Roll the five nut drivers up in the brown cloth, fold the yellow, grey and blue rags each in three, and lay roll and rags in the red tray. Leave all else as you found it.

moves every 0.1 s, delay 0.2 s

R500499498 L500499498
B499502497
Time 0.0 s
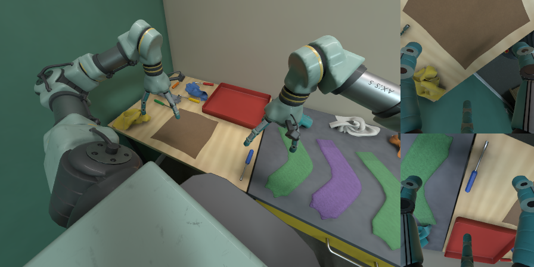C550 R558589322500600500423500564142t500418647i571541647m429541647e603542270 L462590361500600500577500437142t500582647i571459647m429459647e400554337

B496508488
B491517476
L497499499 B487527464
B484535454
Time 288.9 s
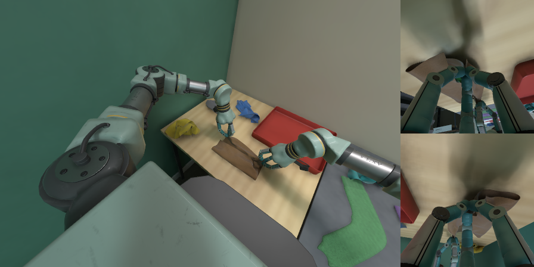C550 R573638327476594526416493447001t500498647i505507648m487507644e621565252 L535636365528594478555503584000t500504647i506492647m493495642e453561359

R499498495511481500500 L496497496501519489500
R498498495510480497500 L495498496504519490500
R498499495510480495500 L496498495506519490500
R497498496510481494500 L496498495506519491500
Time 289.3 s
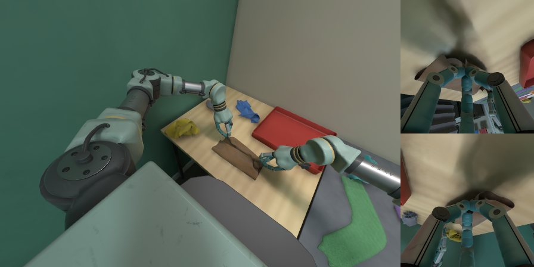C550 R572637326466589531431500428001t500498647i505507648m487507644e624567247 L534636364535589470573495568000t500504647i506492647m493495642e449564359

R498498496510481494500 L496498495506519491500
R498498496510481494500 L496498495506518491500
R498499495510481494500 L496498495507518491500
R497499495510481494500 L496498495507518491500
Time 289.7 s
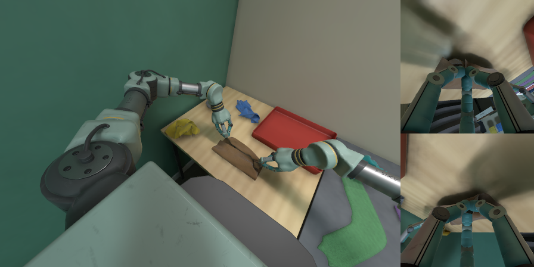C550 R572637325464587534451514414001t500498647i505507648m487507644e625567244 L533636363537587468585481548000t500504647i506492647m493495642e447565358

R498499495510481494500 L497498495507519491500
R498498496510481494500 L497498495506519491500
R498498496510481494500 L496498495506519491500
R497498496510480494500 L496498496506518491500
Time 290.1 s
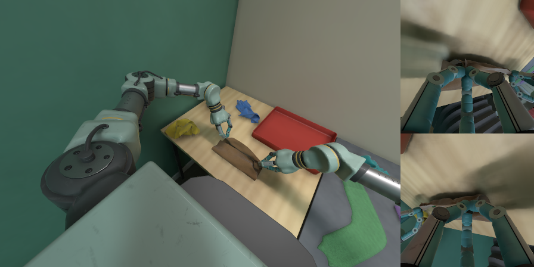C550 R571637324462585536474528407001t500498647i505507648m487507644e626567243 L531635361540585466591468526000t500504647i506492647m493495642e444565357

R498498496510480493500 L496498496507518491500
R498498496510481493500e501495500 L497498496508518491500
R499499496510482492500e500495502 L498498496508518491500
R498499496509482492500 L498499496508518492500
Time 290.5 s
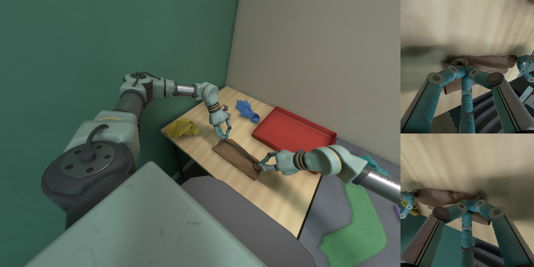C550 R570637323459584537500540409001t500498647i505507648m487507644e627567242 L530635360541584464590457501000t500504647i506492647m493495642e442566357

R499499497509481491500 L498499496508518492500
R498499497509481491500 L497500496509518492500
R498499497509481491500 L497500496509518492500
R498499496509481492500 L497500496509518492500
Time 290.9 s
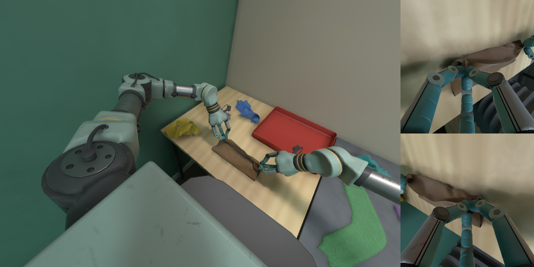C550 R570637322459583537525550417001t500498647i505507648m487507644e627565242 L529635359541583463583449477000t500504647i506492647m493495642e441567357

R498499496509481492500 L498499496509518492500
R499499496509481492500 L498499497509517492500
R499499497509482491500 L498499497509517492500
R498499497509482491500 L497499497509518492500
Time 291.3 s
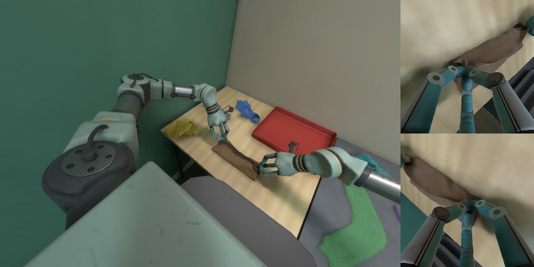C550 R569637321459583537549555432001t500498647i505507648m487507644e627564242 L529636358541583463569445453000t500504647i506492647m493495642e440567356

R498499497509481491500 L498499496509518492500
R498499496509481492500 L498499496508518492500
R499499496509483492500 L498499497508516493500
R499499496508485493500 L498499497507514494500
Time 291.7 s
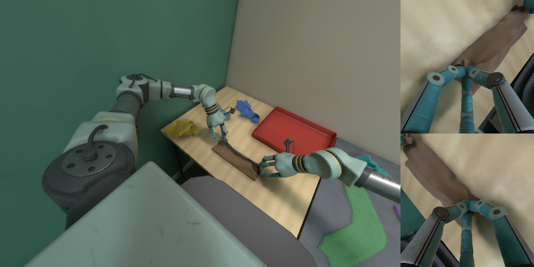C550 R568637321459583537568555452001t500498647i505507648m487506644e627563243 L528636357541583463551446433000t500504647i506492647m493495642e439567356

R499498497505490495500 L499498497505509496500
L499498498502505498500
hold
R500499499
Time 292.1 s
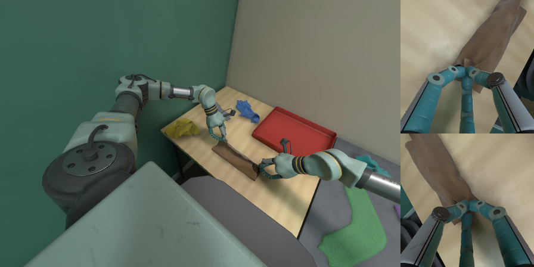C550 R568637320459583538580552472001t500498647i504507648m486506644e627562242 L527636357541583463534449421000t500504647i505492647m493495642e438567356

hold
L500499498
hold
Le502505501
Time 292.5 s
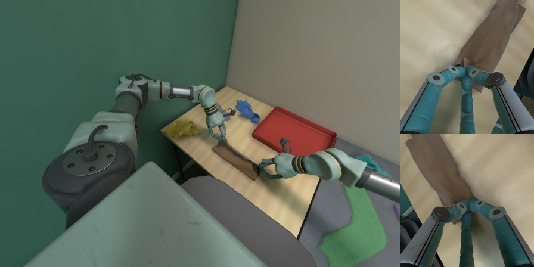C550 R568637320459583537581552473001t500498647i504507648m486506644e627561243 L527636357541583463532449421000t500504647i505492647m493495642e438567356

R498500496501499500500 L498499497501501499500
R497501495501498499500 L496500495501502499500
R496500494502496498500 L495499494502503498500
R496501494502496498500 L495501493502504498500
R495502493502496498500 L495502493502504498500
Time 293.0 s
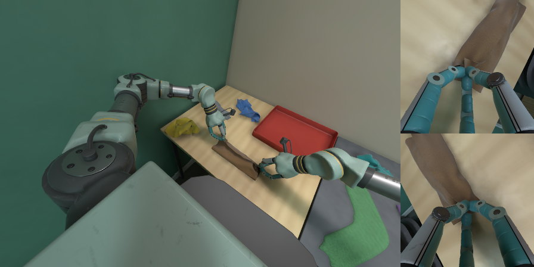C551 R569636315459583538581552472001t500498647i504507648m486506644e628561237 L529635353541583462530449419000t500504647i505492647m493495642e440567354

R496502493502497499500 L495502493502504499500
R496502493502497498500 L495501494502503499500
R496502494501497499500 L494502493501503499500
R496502494501497499500 L494502494501502499500
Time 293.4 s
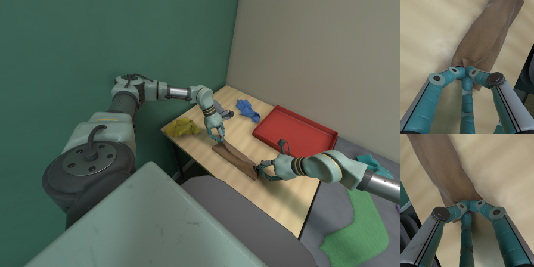C551 R568637314460583538583551478001t500498647i504507648m486506644e628561237 L527636351541583463525450417000t500504647i504492647m492495643e438568353

R496502494501497499500 L495502494501502499500
R496502494501497499500 L495502494
R496502494501497499500 L495502494501502500500
R497502494501498499500 L495502494
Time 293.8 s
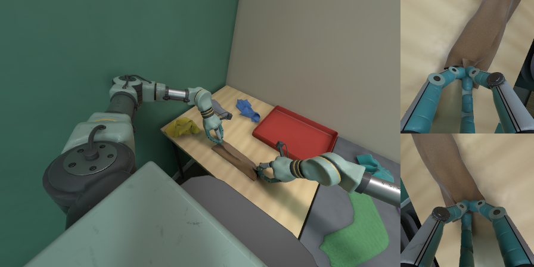C551 R566638312459583538585550481001t500498647i504507648m486506644e628562237 L525637349541583462522451415000t500504647i504492647m492495643e436568352

R497502494501498499500 L495502494501501499500
R497502494501498499500 L495502494501501499500
R497502494501498499500 L495502495
R498501496501499499500 L497501496
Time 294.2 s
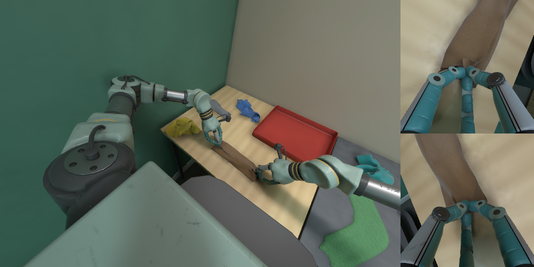C551 R565639311459583538586549485001t500498647i504508648m486506644e628563236 L524639347541583462520452415000t500504647i504492647m492495643e434568352

R499500497
hold
hold
hold
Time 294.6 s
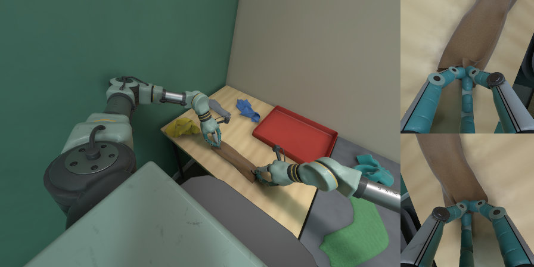C551 R564640310460583538587548487001t500498647i504507648m487506644e628563236 L523640346541583463519452414000t500504647i504492647m492495643e433569352

hold
hold
hold
R502496500499503501500 L502496502499497501500
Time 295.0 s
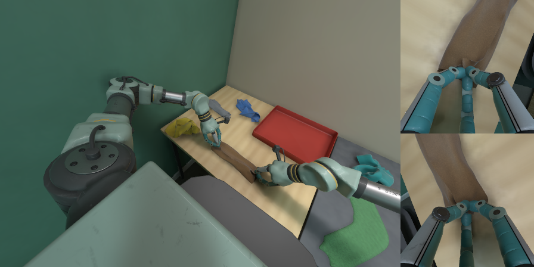C551 R564640310460583538587548487001t500498647i504508648m487506644e628563236 L522640346541583463519452414000t500504647i504492647m492495643e433569351

R503494502497506502500 L505493504497494503500
R505492505496508504500 L507490507496492504500
R505492505495510505500 L508489508495490505500
R505492505494513506500 L508490507494487506500
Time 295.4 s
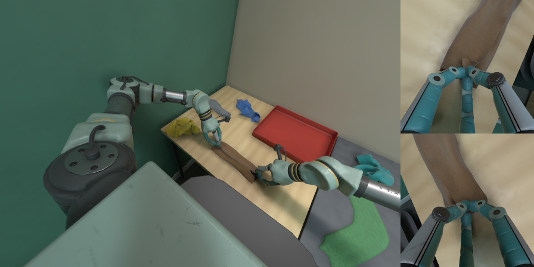C551 R565639310460583538585549482001t500498647i504508648m487506644e629563236 L524639347541583463524451416000t500504647i504492647m492495643e434569352

R504494504493516507500 L507492506493485507500
R504496503492518507500 L506494504493483508500
R503497503491518508500 L505496503492482508500t500489494
R503497502491519508500 L504497502492482508500
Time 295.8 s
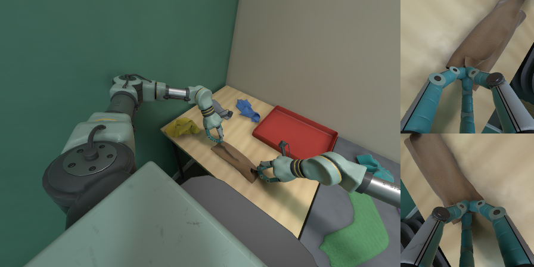C551 R567637312460583538576553464001t500498647i504508648m487506644e628563236 L526636350541583463540447425000t500503647i503494646m492495643e436568353

R502498502491519508500 L503497502492482508500
R502498502491519508500 L503497502492482509500t500491494
R502498502491519508500 L504496502492481509500
R503497502491519508500 L504497502492481509500
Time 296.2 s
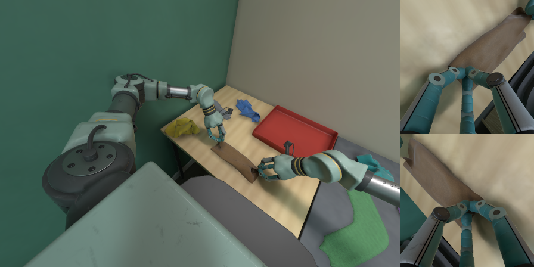C551 R568637314461584538560555441001t500498647i504508648m487506644e628565236 L528635352540584463561445443000t500503647i503493646m492495643e438567353

R503498502491519508500e499501502 L504497502493482508500t500493496i493509495m501501500
R503498502490519508500 L504497503493482508500t500497498i498505498m496498502
R502497502491519508500 L504497503492482508500t500497498
R502497502491520508500 L504497503492482509500t500497498
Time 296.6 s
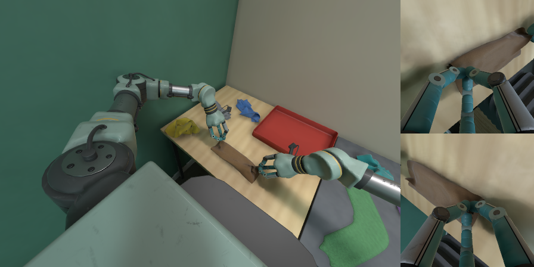C551 R569636315461584537538552423001t500498647i503508647m487506644e628566236 L529634353540584464578448464000t500504647i504493647m491496643e440567354

R502498501491520507500 L504497502492482509500m499499501
R503499502490520507500 L504497502493481509500t500497498
R503499502490519506500 L504498502494481509500i498504498
R503499502490520505500 L504499502495481509500
